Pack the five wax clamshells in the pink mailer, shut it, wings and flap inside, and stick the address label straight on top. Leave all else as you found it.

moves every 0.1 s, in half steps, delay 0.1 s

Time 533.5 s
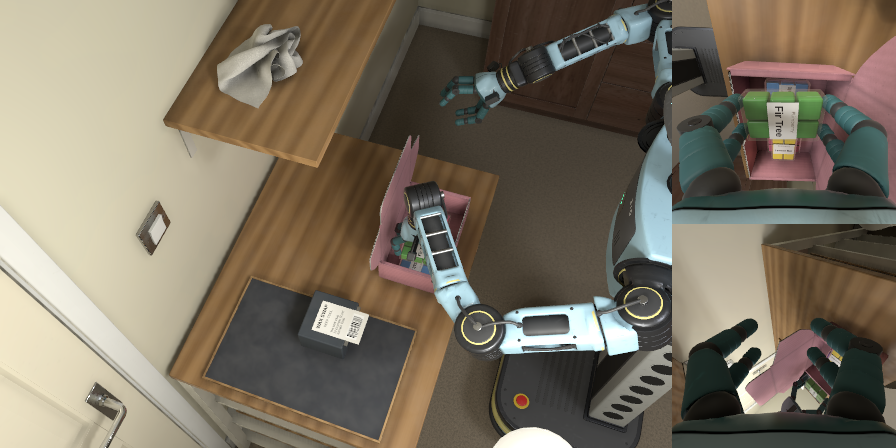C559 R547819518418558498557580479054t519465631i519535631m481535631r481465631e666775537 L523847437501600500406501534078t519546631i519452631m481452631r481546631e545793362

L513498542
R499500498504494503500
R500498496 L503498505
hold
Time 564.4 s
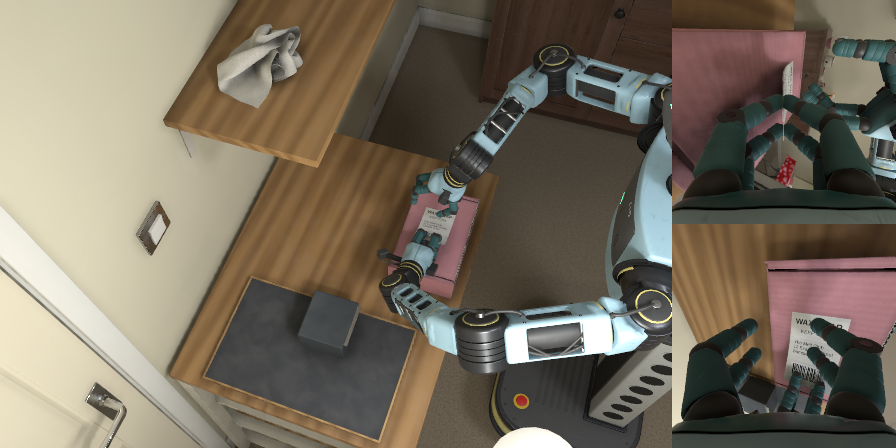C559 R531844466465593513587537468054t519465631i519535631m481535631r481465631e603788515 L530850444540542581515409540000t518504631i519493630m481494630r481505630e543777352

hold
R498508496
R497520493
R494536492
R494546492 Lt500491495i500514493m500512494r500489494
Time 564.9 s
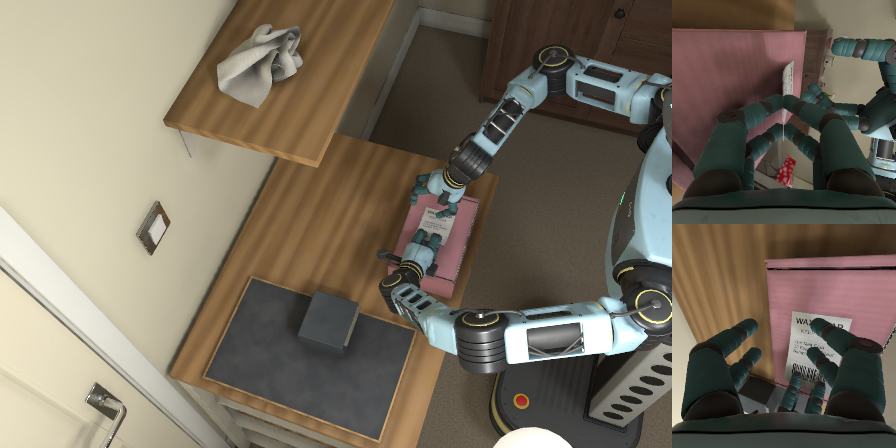C559 R530844466465593513587538468054t519465631i519535631m481535631r481465631e602788514 L530851443540542581515410540000t518504631i519493630m481494630r481505630e543777352

R497550495 Lt500497498i500505498m500504498r500496498
R499546498 Lt500501500i500499500m500499500r500501500
R502532499 L503496501t500503500i500497500m500497500r500503500
R503524501 Lt500505500i500495500m500495500r500505500
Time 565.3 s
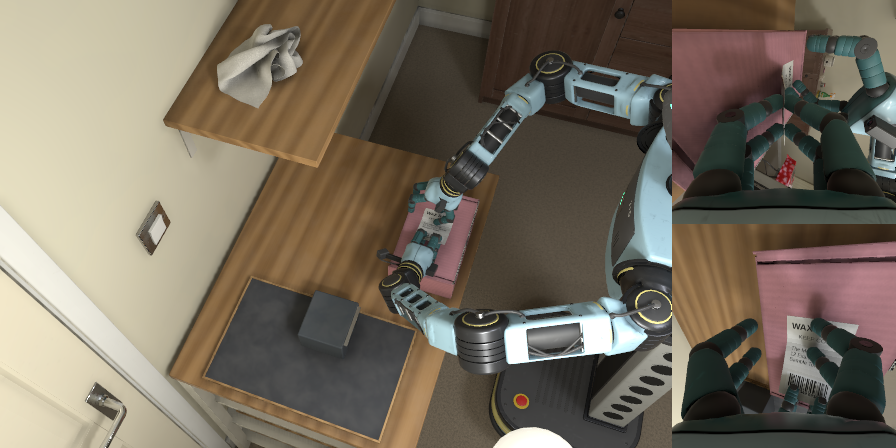C559 R529851465465593513587537468054t519465631i519535631m481534631r481465631e602791513 L530851443540542581515410540000t518505631i519493630m481493630r481507630e543777352

R501518502m500503501 L502496499t500509500i500492500m500492500r500508500
Ri500502501m500505501 L499496498i500493499
Ri500504502m500506502 Li500495499m500497500r500504500
Rm500507502 L497496499
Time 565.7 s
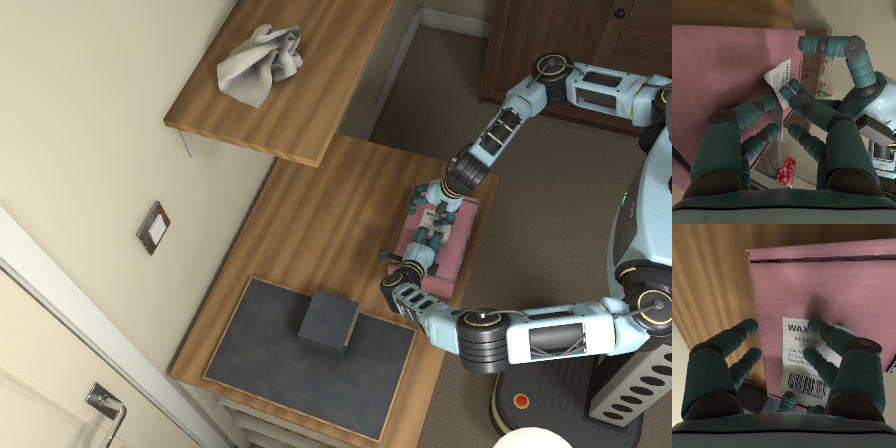C559 R530852464466593512587537468051t519465631i519532630m481531630r481465631e602792512 L531850443540542581515409540014t518514631i519484631m481486631r481514630e542777352

Ri500505502m500508502 L497496495r500500501
Ri500506502m500509502 L494496487
Rm500510502 L492496479i500502499
Ri500507502m500511502 L488496470i500504499
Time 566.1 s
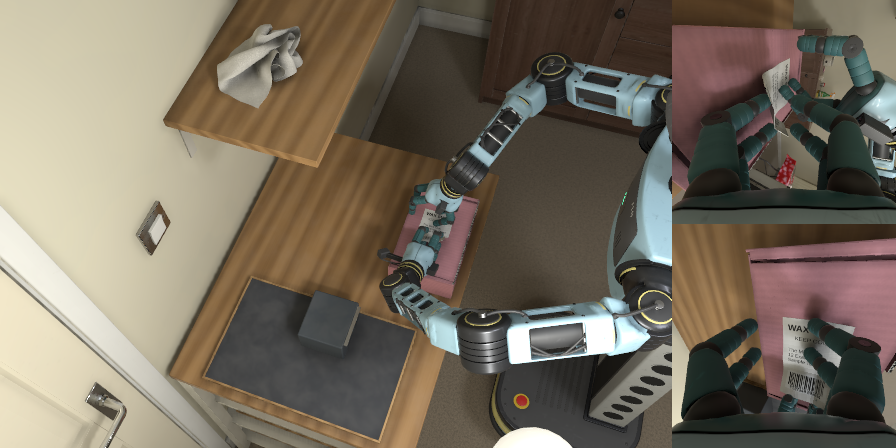C559 R530852465466593512587536468051t519465631i519532630m481531630r481465631e602792512 L530850443540542581515409540020t518515631i519479631m481485631r481515631e543776352

Rm500512502 L482494462i500506499
R499518503504502503500i500507501m500512502 L476492454i500507498
R501516502i500509501m500512501 L472484449i500505499
Rm500513501 L468480451i500503500
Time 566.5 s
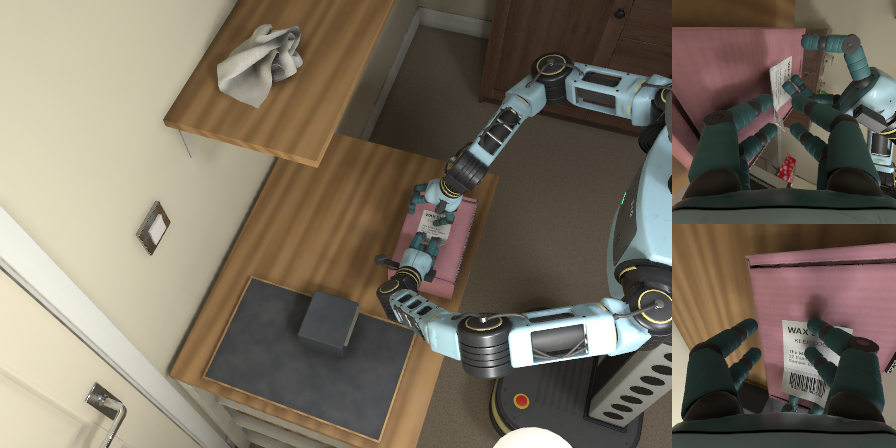C559 R530852465466593512587536467051t519465631i519532631m481532631r481465631e601792512 L528849438540542581515409540017t518515631i519482631m481485631r481515631e543775349

Ri500510501 L459474446m500500501
R501512502m500514501 L453468443
R501500502i500511501 L455468446
R502484499i500511501m500514501 L463472455
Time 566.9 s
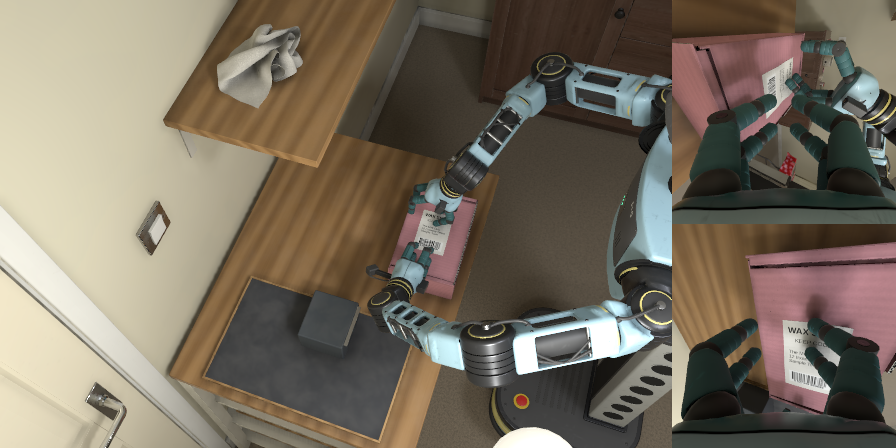C559 R530852465466593513587537467051t519465631i519532631m481533631r481465631e602792512 L522845430540542581515409540014t518515631i519485631m481485631r481515631e544773345

R500470491i500511501m500514501 L477480471
R500460480
R497462470i500498499m500501499
R497474466i500494499m500492499
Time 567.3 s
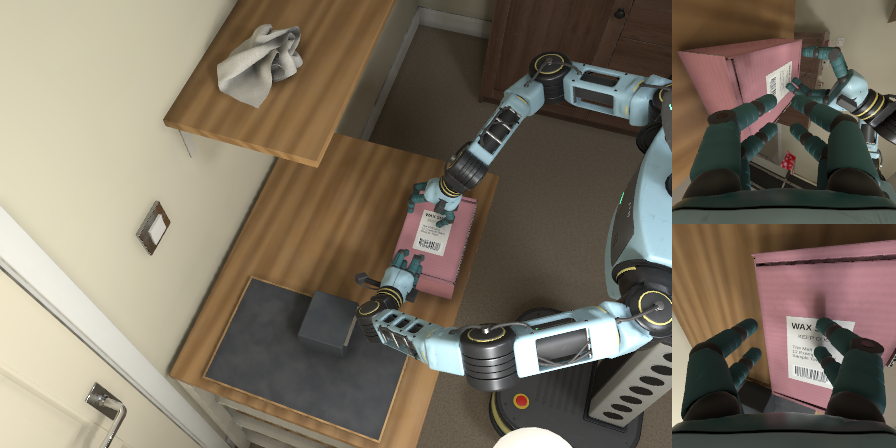C559 R529849464465593513587537467061t519465631i519542632m481545632r481465631e601791512 L517842424540542581515409540014t518515631i519485631m481485632r481515631e544771343

R496488473i500493499m500490499
hold
hold
Rm500498500
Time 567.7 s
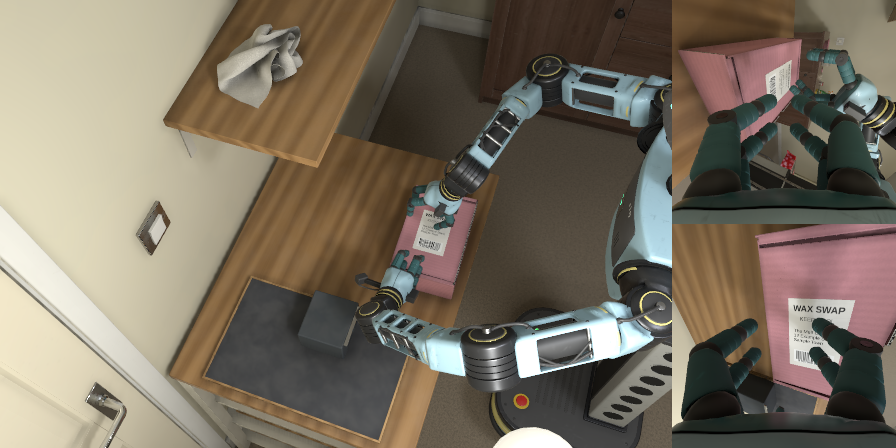C559 R528846459465593514587538467055t519465631i519536631m481537631r481465631e598790509 L517842424540542581515409540014t518515631i519485631m481485632r481515631e544771343

R504498500 L503498501
hold
R503500501 L499498498t500506500i500494500m500494499r500506499
R498510501500498500500 L490490485t500518500i500482500m500482499r500518499
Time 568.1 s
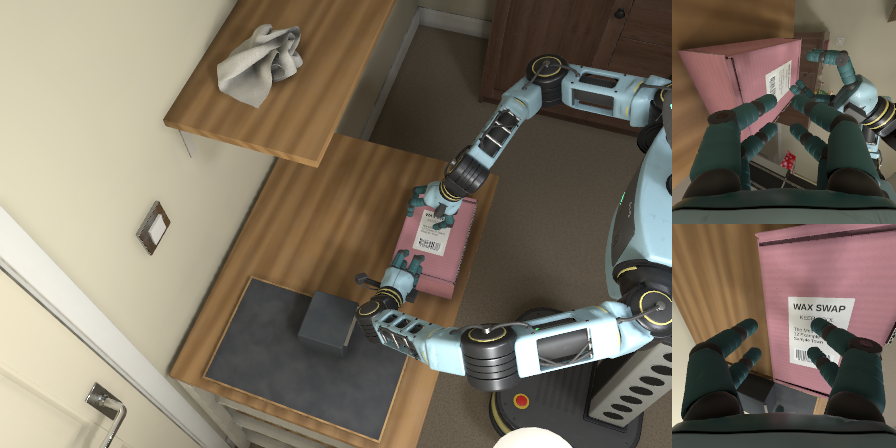C559 R528846459465593514587538467054t519465631i519536631m481536631r481465631e598790509 L517842424540542581515409540014t518515631i519485631m481485632r481515631e544771343

R495522498 L477480466t500529500i500471500m500471500r500529500
R495536498500496500500 L458464438t500531500i500468500m500468500r500532500
R495544498 L442452415
R497538499 L436448406
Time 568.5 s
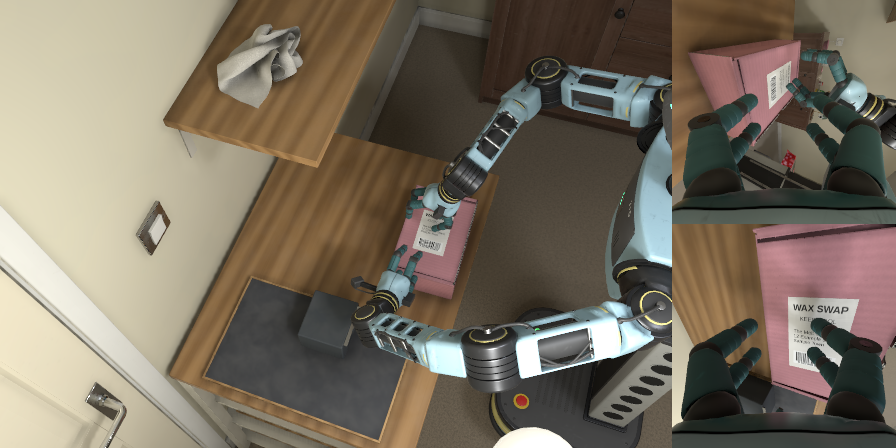C559 R527849459465593513587537468054t519465631i519536631m481535631r481465631e598791508 L514839420540542581515409540067t518543631i519460632m481460632r481540632e544770342

R500526500 L440448411
L457462436
R501512502 L473478462
R498498501m500503501 Lr500501500
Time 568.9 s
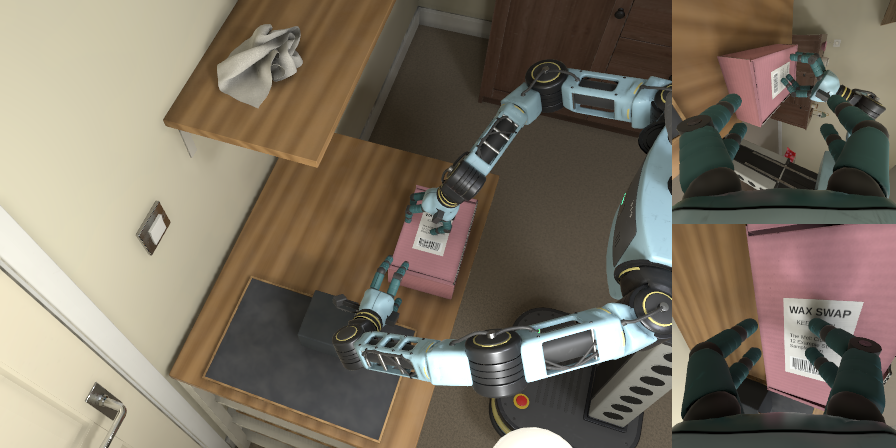C559 R527852459465593513587537469051t519465631i519533630m481532630r481465631e598793507 L505832406540542581515410540089t518553631i519448631m481447631r481552631e545769340

R496486497i500504501m500504501e494488496
R492482484m500505501
R491486471
R495502471i500501500m500501500
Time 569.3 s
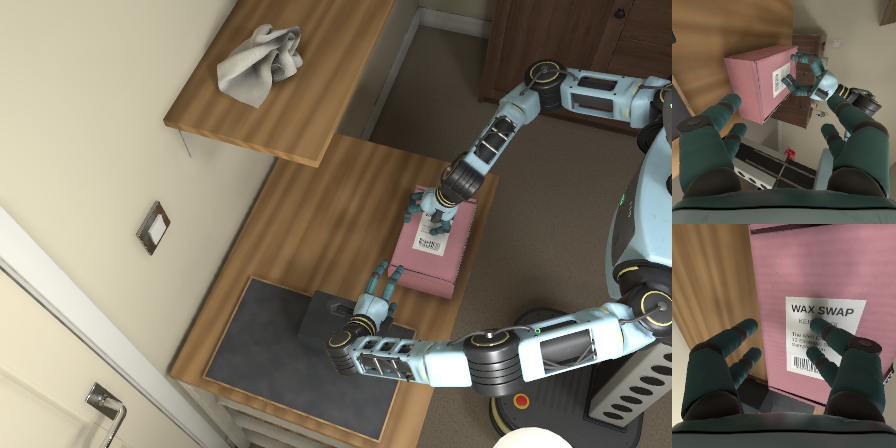C559 R526851458465593513588537469054t519465631i519535631m481535631r481465631e598792507 L503831404540542581515409540089t518553631i519447631m481447631r481553631e545769340

R497518479i500499500m500499500
R499522489i500499500
R500518496
hold
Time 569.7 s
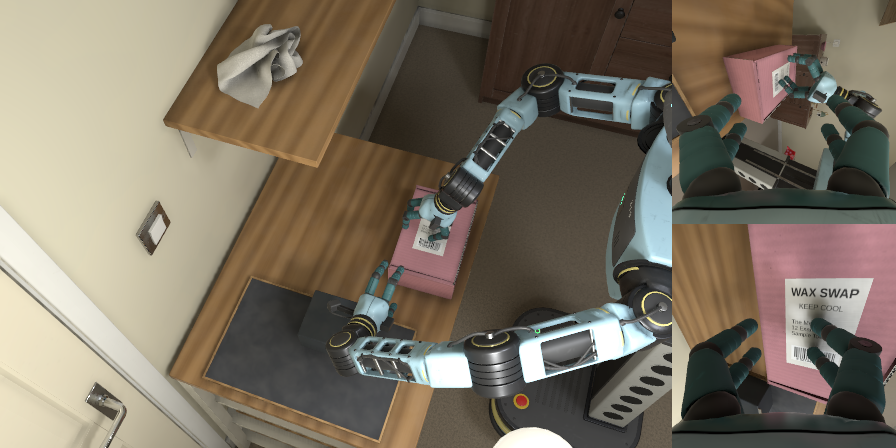C559 R525852454465593513587537469053t519465631i519535631m481534631r481465631e596792504 L503831404540542581515409540089t518553631i519447631m481447631r481553631e545769340

R497510499
R495496498i500503501m500503501
R494484492m500504501
R491484482i500504501m500504501
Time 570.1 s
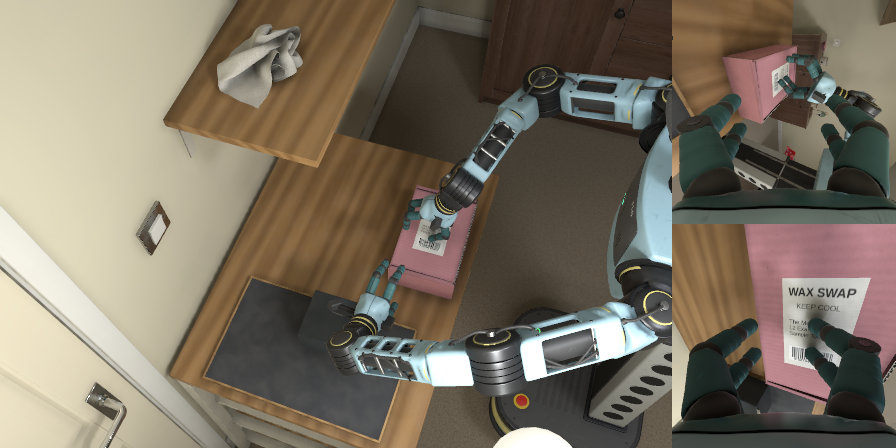C559 R526852454466593513588537469051t519465631i519533630m481532630r481465631e595792503 L503831404540542581515410540089t518553631i519447631m481447631r481553631e545769340

R491490471
R496504473i500501500m500501500
R498518481i500499499m500499499
R501522493
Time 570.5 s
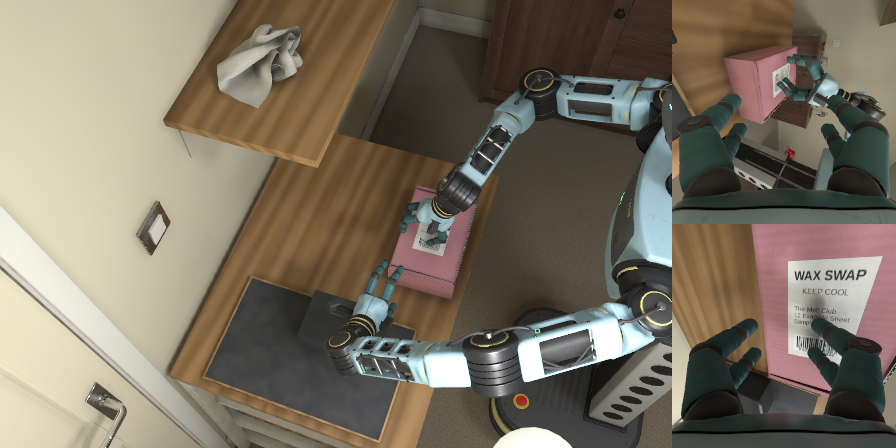C559 R524851450465593513587537469055t519465631i519536631m481536631r481465631e594792501 L503831404540542581515409540089t518553631i519447631m481447631r481553631e545769340

Ri500499500m500499500
R500512500
R498506501i500502501m500503501
R496486502i500503501
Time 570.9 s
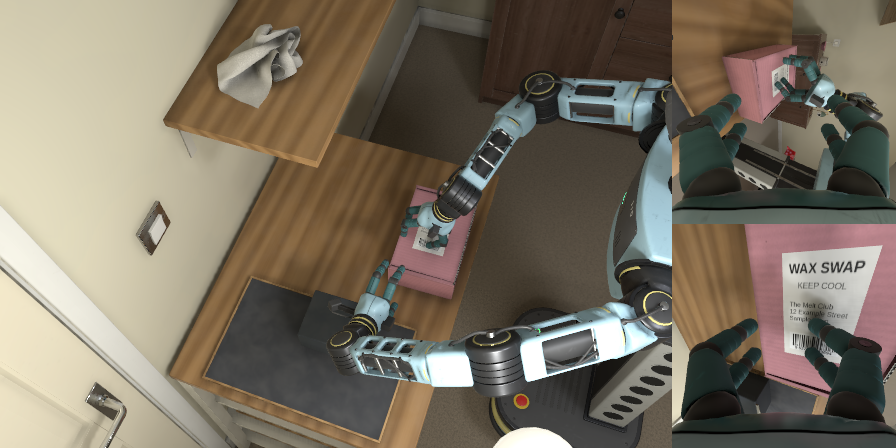C559 R524852449465593513588537469051t519465631i519532630m481532630r481465631e593792499 L503831404540542581515410540089t518553631i519447631m481447631r481553631e545769340

R500462504t500495500i500509501m500510501r500495500
R509438520t500483500i500523500m500524500r500483500
R527424543t500483500i500519500m500519500r500483500 L504496500
R544426574i500512500m500511500
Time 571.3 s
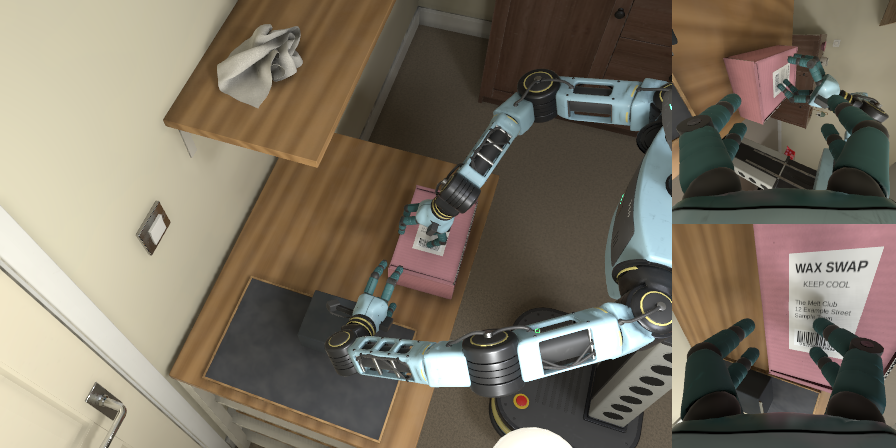C559 R523849450465593513587537469067t519459631i519542632m481542631r481460631e593791501 L503831404540542581515409540089t518553631i519447631m481447631r481553631e545769340

R559438602r500494500
R565446620
R571452628
R573454631e602470598
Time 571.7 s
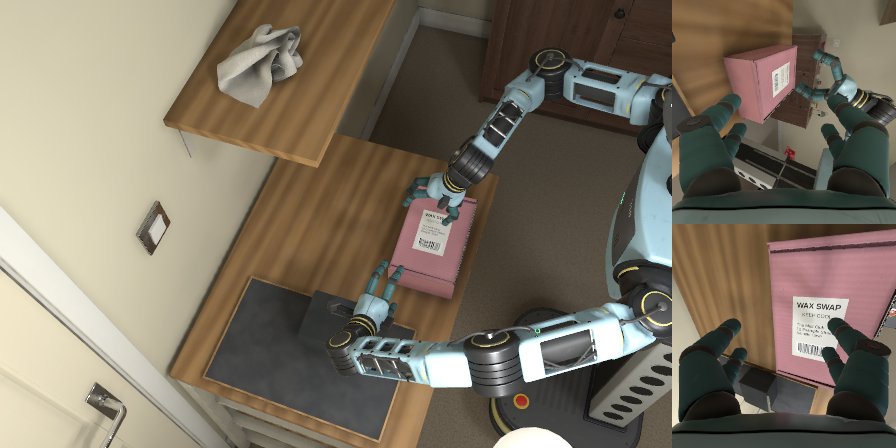C559 R531838463464592513587538469090t519447631i519554631m481553631r481447631e601787513 L503831404540542581515409540089t518553631i519447631m481447631r481553631e545769340

R575454630i500499500e609466590
R576454632
R574456629
R564462611
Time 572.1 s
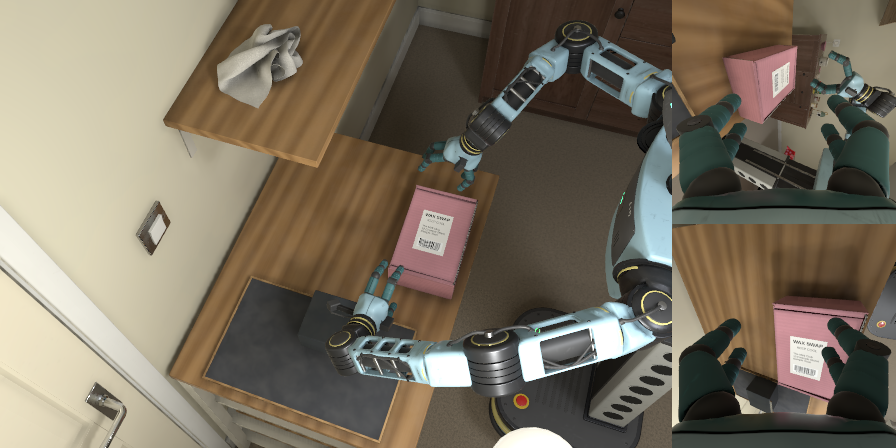C559 R541831482464592513587538469090t519447631i519553631m481553631r481447631e617782528 L503831404540542581515409540089t518553631i519447631m481447631r481553631e545769340

R551470589
R534480557
hold
hold
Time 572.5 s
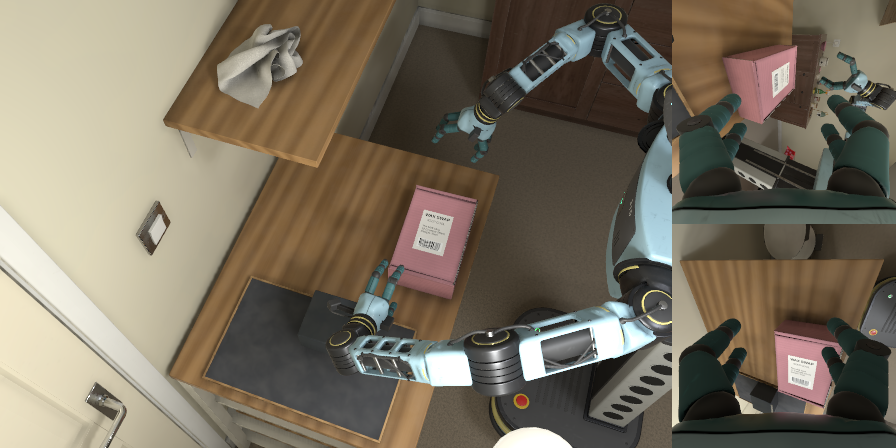C559 R549826497464592513587538469089t519447631i519553631m481553631r481447631e632779535 L503831404540542581515410540089t518553631i519447631m481447631r481553631e545769340

hold
hold
hold
hold
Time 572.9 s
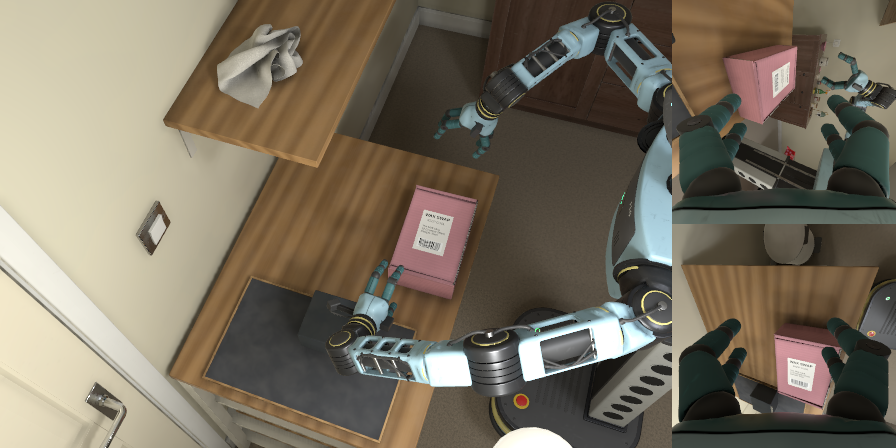C559 R550826499465593513587538469089t519447631i519553631m481553631r481447631e633779535 L503831404540542581515410540089t518553631i519447631m481447631r481553631e545769340

hold
L504498498
hold
hold
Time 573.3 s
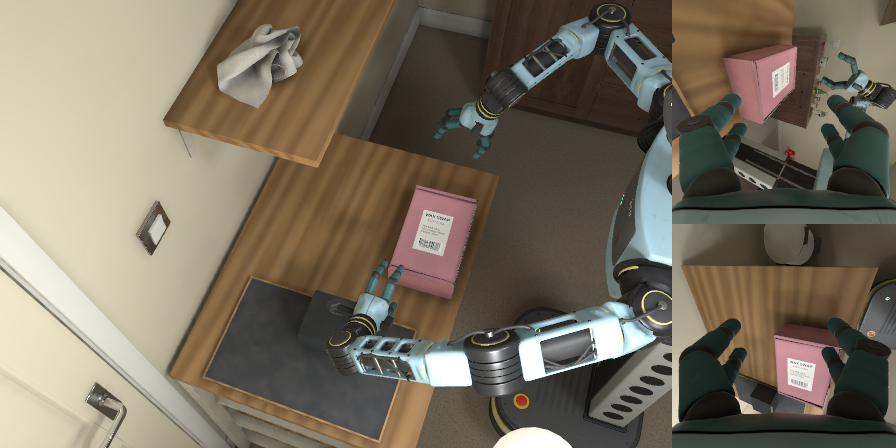C559 R550826499465593513587538469089t519447631i519553631m481553631r481447631e633779535 L503831404540542581515410540089t518553631i519447631m481447631r481553631e545769340

hold
hold
hold
hold
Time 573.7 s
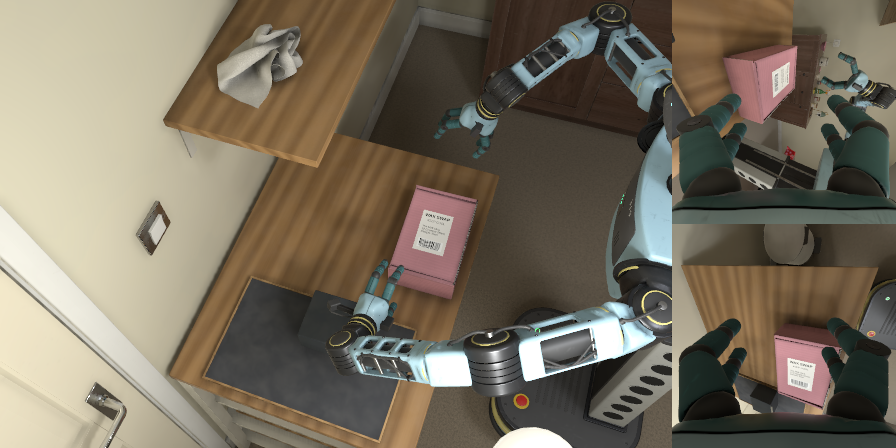C559 R550826499465593513587538469089t519447631i519553631m481553631r481447631e633779535 L503831404540542581515410540089t518553631i519447631m481447631r481553631e545769340

done
